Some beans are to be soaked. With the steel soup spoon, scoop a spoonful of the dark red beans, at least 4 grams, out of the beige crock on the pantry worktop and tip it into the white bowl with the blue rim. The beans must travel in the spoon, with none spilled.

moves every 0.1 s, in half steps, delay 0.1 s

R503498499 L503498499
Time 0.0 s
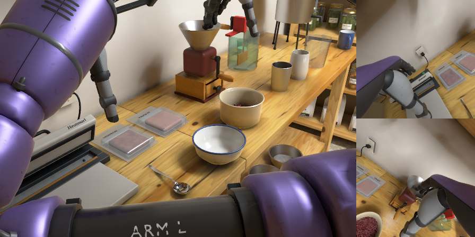C531 R546579549500600500424500565168t526482716i537683718m507683719r478684713l451681680e677552573 L440591430500600500577500436168t526519716i537318718m507317719r478316713l451319680e445566297

R502488494
R501476485
R500468470500498500500
R499466455500494500500
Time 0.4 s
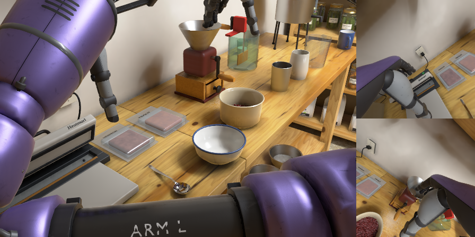C531 R546576548500600500424500565168t526482716i537683718m507683719r478684713l451681680e676551573 L440591431500600500577500436168t526519716i537318718m507317719r478316713l451319680e445566297

R495474447502492501500
R491486448502490501500
R492494461501492498500
hold
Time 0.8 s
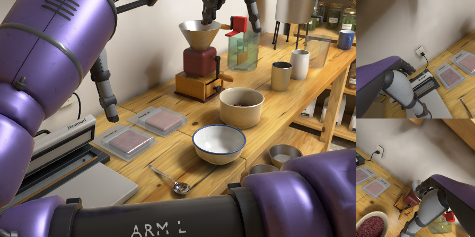C531 R545572537500600501420499560168t526482716i537683718m507683719r478684713l451681680e671547572 L440591430500600500577500436168t526519716i537318718m507317719r478316713l451319680e445566297

R501498496
hold
R503498499497500501500
hold
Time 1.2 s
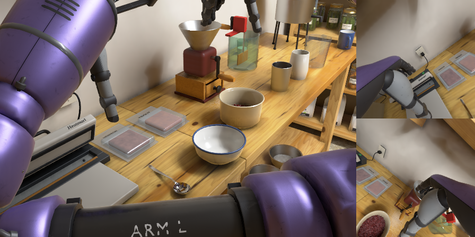C531 R545572536501600501419500559168t526482716i537683718m507683719r478684713l451681680e669547572 L440591431500600500577500436168t526519716i537318718m507317719r478316713l451319680e445566297

hold
Ri498500500m500485500r500496501
R501498496i495500500m500447489r500457500l501482508
Ri492500499m502410453r502406470l507431507
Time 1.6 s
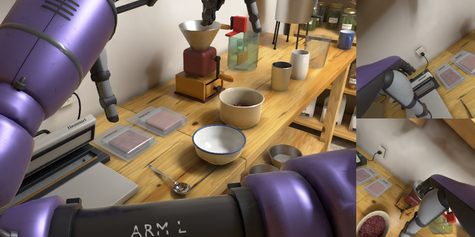C531 R545572536500600500419500559168t526482716i536683718m507678719r478683713l451681680e669547572 L440591431500600500577500436168t526519716i537318718m507317719r478316713l451319680e445566297

Ri492500499m503419428r504403425l512395469
Ri496500500m499458431r503444410l510418423
Ri496502499m501488468r502485442l504466428
Rm502498485l500499460
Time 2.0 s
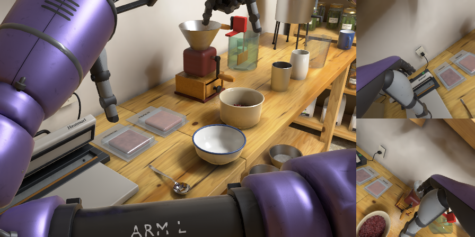C531 R545572536500600500420500559123t526481716i528683717m509578645r482571638l462569645e669547572 L440591431500600500577500436168t526519716i537318718m507317719r478316713l451319680e445566297

Rl501501491
R501498496t500505501i499494501r500500498l501501495
R497500490500496500500t500512502i499487501
R490504480500494500500t500513501i500489500
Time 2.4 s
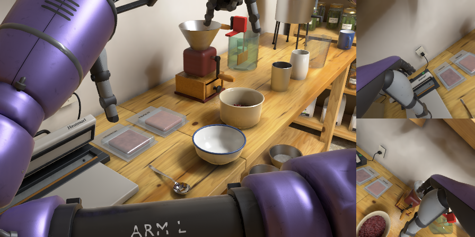C531 R545572536500600500419500559117t526483717i527676719m511576631r482570617l463568607e669547572 L440591431500600500577500436168t526519716i537318718m507317719r478316713l451319680e445566297

R483512464500490500500t500513500
R475516451500484500500t500510500i500492499
R466520439500480500500t500511500i500489500
R462522434500478500500t500512500i500488500
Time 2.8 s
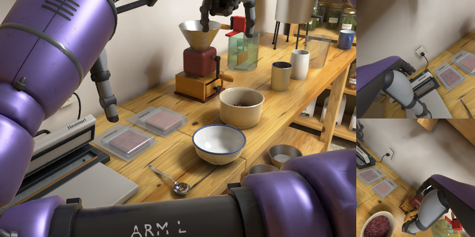C531 R541574529501600500415500552093t527500718i527662719m511576630r482570616l462568605e665548572 L440592431500600500577500436168t526519716i537318718m507317719r478316713l451319680e445566297

R461526431499478502500t500511500i500488500
R461526429499478502500t500510500i500488500
R461526429497478503500t500510500i500488500
R461524429497478503500t500510500i500488500
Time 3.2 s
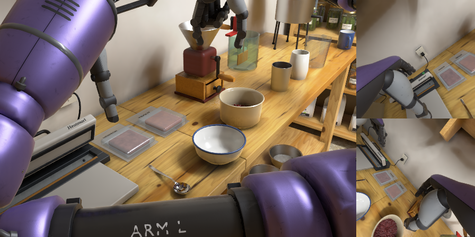C531 R531581513501600501406501535068t527516718i527643719m511576630r482570616l462568605e654550570 L440591431500600500577500436168t526519716i537318718m507317719r478316713l451319680e445566297

R461526431499478502500t500510500i500488497
R461526429499478504500t500510500i500488490
R459524429497478503500t500509499i502488482
R461524431497478503500t500510492i502489483
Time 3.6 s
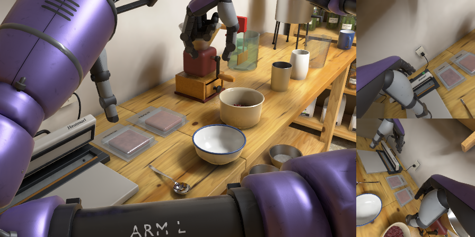C531 R522587498501600501402501519045t527529718i527625711m511576630r482570616l462568605e642553567 L440592430500600500577500436168t526519716i537318718m507317719r478316713l451319680e445566297

R461526431497478503500t501510486i502490490
R461526429499478504500t501508485i501490497
R461524429499478504500t501505489i501494500
R461524429497478503500t501510492i500495500
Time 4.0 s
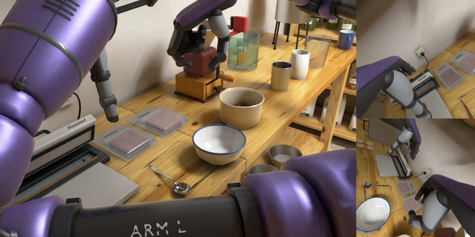C531 R513593483502600501400502501026t528542702i530612698m511576630r482570616l462568605e630556562 L440592431500600500577500436168t526519716i537318718m507317719r478316713l451319680e445566297

R461526431497478503500t501510495i500496500
R461526431498478506500t501508497
R461526431498478506500t500505499
R462524432496478505500t500504500
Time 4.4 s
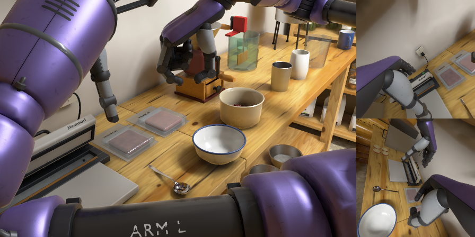C531 R504599467502600501401502484014t529552696i530608698m511576630r482570616l463568605e618560556 L440592431500600500577500436168t526519716i537318718m507317719r478316713l451319680e445566297

R461524431496478505500t500504500i500498499m500500499l501500499
R461526431499478504500t501506499i501495498m500500496r500501497l501501497
R462528434499480504500t500500499i500498499m499500500r500501500l500500499
R465528437496480505500t501502499i501496499m500500498r500501497l500500498
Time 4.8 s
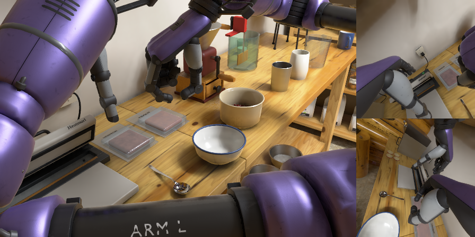C531 R495604452502600501406503466006t529558695i530605697m511576627r482570614l463569603e607564548 L440592431500600500577500436168t526519716i537318718m507317719r478316713l451319680e445566297

R472530448496482505500t500498501i500502501m500501503r500500502l500499501
R475534455498484506500t500499501 L503498499
R480536461498484506500l501500502
R482538466497484503500
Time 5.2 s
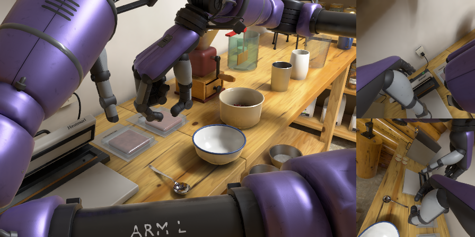C531 R489612441502600501412502453009t530557696i531607698m511576630r482570615l462568604e598568541 L440592430500600500577500436168t526519716i537318718m507317719r478316713l451319680e445566297

R485540471497484503500
R484540473497486503500
R486538474499488504500
R489538477499488504500
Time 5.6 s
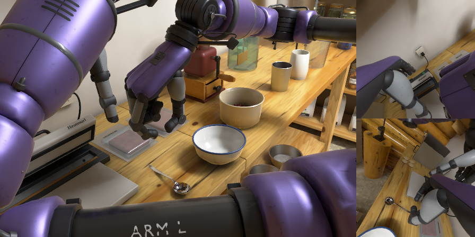C531 R485620435502600501418502443009t530557696i531607698m511576630r482571616l463568605e594574537 L440592430500600500577500436168t526519716i537318718m507317719r478316713l451319680e445566297

R491538482499492504500
R495540490499496502500
R499538496
R501536498
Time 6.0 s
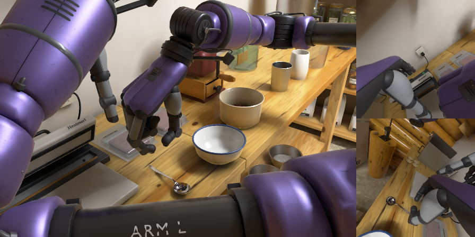C531 R483630431501600501422501437009t530557696i531607698m511576630r482571616l463568605e592579534 L440592430500600500577500436168t526519716i537318718m507317719r478316713l451319680e445566297

R503536499e511526506
R503536499e509522505
R503530499499500502500e508522503
R504526499e504524499
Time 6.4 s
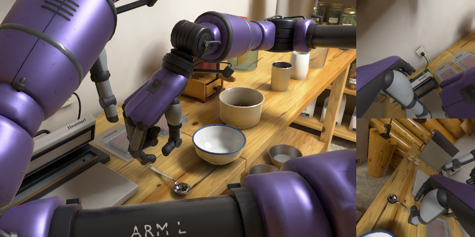C531 R483637431500600501422501438009t530557696i531607698m511576630r482571616l463568605e593583534 L440592430500600500577500436168t526519716i537318718m507317719r478316713l451319680e445566297

R503516499e503518499
R503508499e501514498
R501502498e501510498
hold
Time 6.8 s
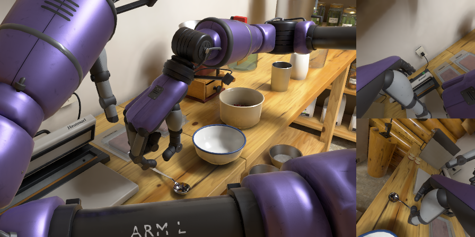C531 R483641431500600500422500438009t530557696i531607698m511576630r482571616l463568605e594585535 L440592430500600500577500436168t526519716i537318718m507317719r478316713l451319680e445566297

R503498499
hold
hold
hold
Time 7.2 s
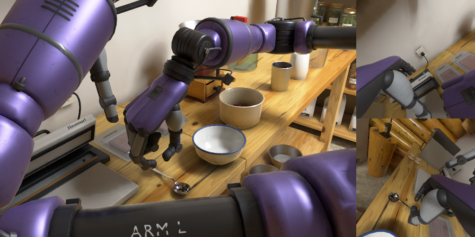C531 R483641431500600500422500438009t530557696i531607698m511576630r482571616l463568605e594584535 L440592430500600500577500436168t526519716i537318718m507317719r478316713l451319680e445566297

R503496497
hold
hold
hold
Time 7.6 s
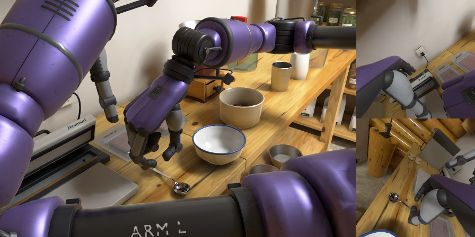C531 R483641431500600500422500438009t530557696i531607698m511576630r482571616l463568605e594584535 L440592430500600500577500436168t526519716i537318718m507317719r478316713l451319680e445566297

R503500499
R504504499
R504508501
R502508501
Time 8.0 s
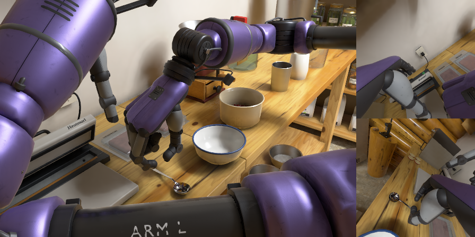C531 R483642431500600500422500438009t530557696i531607698m511576630r482571616l463568605e594585535 L440592430500600500577500436168t526519716i537318718m507317719r478316713l451319680e445566297

R502508501
R504510501e502510501
R504510501e502506501
R502508501e502506501
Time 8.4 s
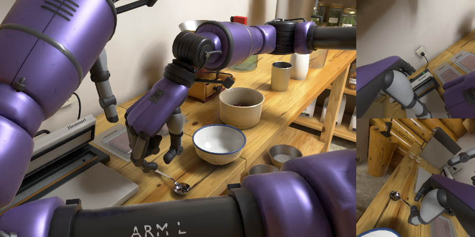C531 R483645432500600500422500438009t530557696i531607698m511576630r482571616l463568605e595585536 L440592430500600500577500436168t526519716i537318718m507317719r478316713l451319680e445566297

R502506501e502504501
R502508501
R503506499
R503508497
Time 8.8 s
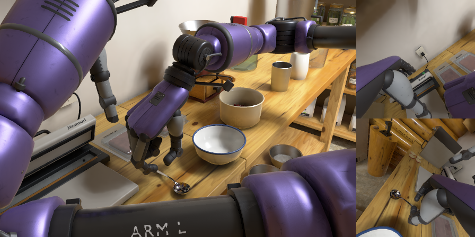C531 R483647432500600500422500438009t530557696i531607698m511576630r482571616l463568605e596584536 L440592430500600500577500436168t526519716i537318718m507317719r478316713l451319680e445566297

R503508497
R501506498
R501506498
R503508499
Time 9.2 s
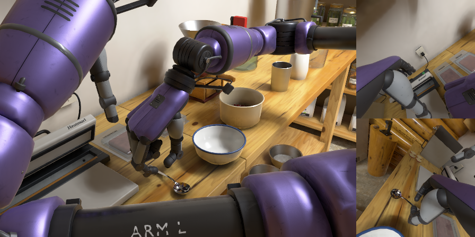C531 R483648432500600500422500438009t530557696i531607698m511576630r482571616l463568605e596585536 L440592430500600500577500436168t526519716i537318718m507317719r478316713l451319680e445566297

R503510499
R503508499
R503508499e499508497
R503508497e499508497
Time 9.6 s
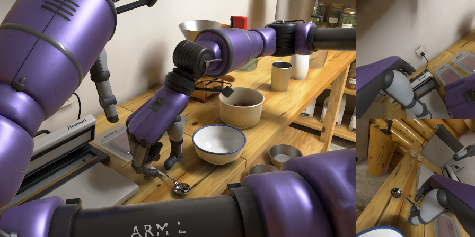C531 R483651432500600500422500438009t530557696i531607698m511576630r482571616l463568605e596587536 L440592430500600500577500436168t526519716i537318718m507317719r478316713l451319680e445566297

R503508499e501510498
R503508499
R501508498
R503508497
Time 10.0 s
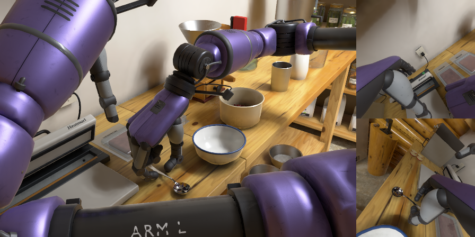C531 R483653432500600500422500438009t530557696i531607698m511576630r482571616l463568605e596586536 L440591430500600500577500436168t526519716i537318718m507317719r478316713l451319680e445566297

R503510497
R503498499i499501501
hold
hold
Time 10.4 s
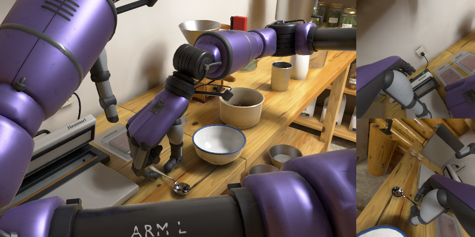C531 R483653432500600500422500438009t530557696i531607697m511576630r482571616l463568605e596587536 L440592430500600500577500436168t526519716i537318718m507317719r478316713l451319680e445566297

hold
L503498499
hold
hold
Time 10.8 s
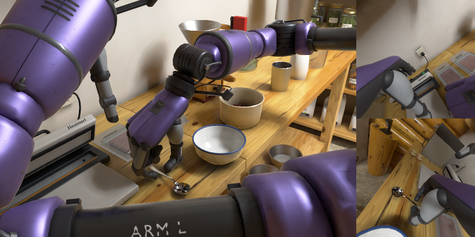C531 R483653432500600500422500438009t529556696i530607698m511576630r482571616l463568605e596587536 L440592430500600500577500436168t526519716i537318718m507317719r478316713l451319680e445566297

R500500500
Rt500506500i501495500
R500500500m499500500
Ri501495500
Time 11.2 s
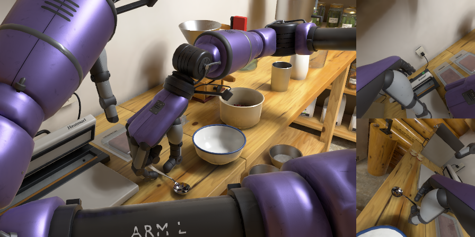C531 R483653432500600500422500438007t530558696i530606698m511576630r482571616l463568605e596587536 L440592430500600500577500436168t526519716i537318718m507317719r478316713l451319680e445566297

Rt500502500i501495500
hold
Rt500502500i501495500
Rt500503500i501496500
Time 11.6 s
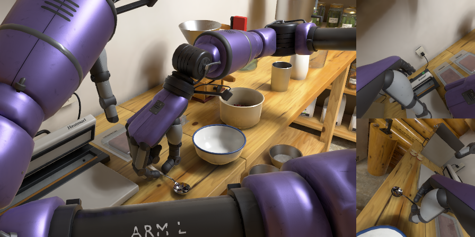C531 R483653433500600500422500438000t530563696i532600698m510576630r482571616l463568605e596587536 L440592430500600500577500436168t526519716i537318718m507317719r478316713l451319680e445566297

Rt499503500i500496500
Rt500504500i500496501
Rt500499499i499500500
Rt501501499i500499499m500500499r500500498l501500499
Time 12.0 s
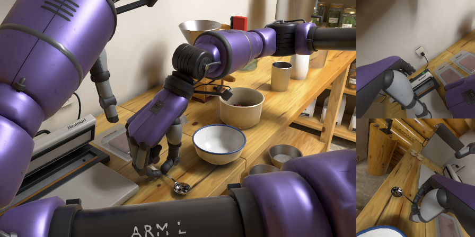C531 R483653433500600500422500438000t529566696i533596699m510576630r482571616l463568605e596587536 L440592430500600500577500436168t526519716i537318718m507317719r478316713l451319680e445566297

Rt501503498i500498498m501499494r500500495l501501495
Rt500503499r500500495
Ri499497499m500500494r500500495l501501496
Rm500500494r500501495l501501496
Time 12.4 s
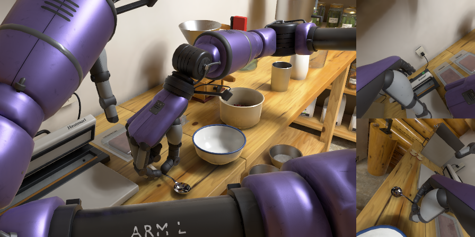C531 R483653433500600500422500438000t529566695i532596697m511575624r483571611l463569600e596587536 L440592430500600500577500436168t526519716i537318718m507317719r478316713l451319680e445566297

R501500498i500498499m500500494r500501495l501501496
Rt500503499m500500495r500501495l500501496
R503498499i500498499m500501496r500501496l500501497e497486501
R503496499
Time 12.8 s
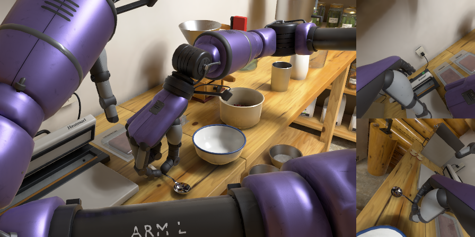C531 R483653433500600500422500438000t529566695i532595697m511576617r483571605l463571594e596587536 L440592430500600500577500436168t526519716i537318718m507317719r478316713l451319680e445566297

R501490498m500501499r499502498
R503486499l501500499
R503480499
R503478499
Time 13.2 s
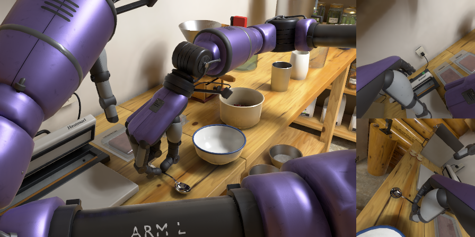C531 R483651433500600500422500438000t529567695i532595697m512577615r482573602l462571593e596583537 L440592430500600500577500436168t526519716i537318718m507317719r478316713l451319680e445566297

R501476496
R501472498
R503468499
R503464499i500498500
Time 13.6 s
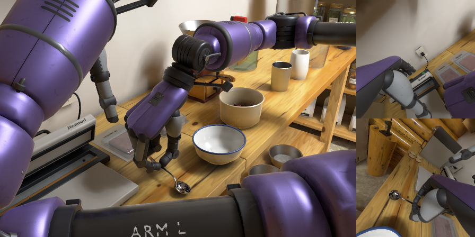C531 R482646433500600500422500438000t529568695i532594697m512577615r482573602l462571593e595580537 L440592430500600500577500436168t526519716i537318718m507317719r478316713l451319680e445566297

R503460499t500501500
R501454498t500502500
R506446502t501503500i501497499m500501498r500501499l500501499
R513442511503502499500m500501497r500502497l500501498
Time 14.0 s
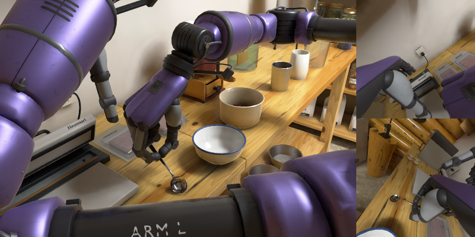C531 R482637433500600500422500438000t529569695i532594698m512577615r482573602l462571593e595575537 L440592430500600500577500436168t526519716i537318718m507317719r478316713l451319680e445566297

R527442526504508499500i501496498m500501496r500502497l500501497
R540446544506512500500t500504499i500495498r499501497
R552452558508514501500
R558456565511516500500m500500499
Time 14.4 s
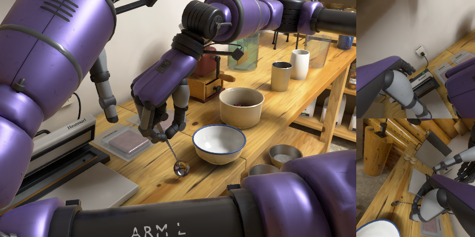C531 R489625441498600504418501443000t530569696i532594698m512578611r482575599l461573590e599567542 L440592430500600500576500436168t526519716i537318718m507317719r478316713l451319680e445566297

R561458568511518498500
R563458569512518496500
R562462571512518496500
R562466571512518496500
